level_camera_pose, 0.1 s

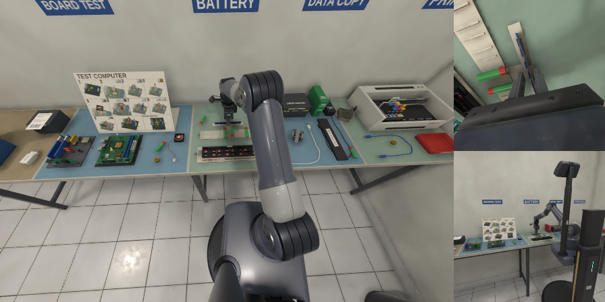R 7 651 605, 0 100 0, -5 0 100, 22. Base. Head 5 58. Camera 1480, 0 85 53, 100 0 0
R502663401500600500495500600022 B500500500 E500500

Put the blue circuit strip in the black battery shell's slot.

R502663401500600500495500600000
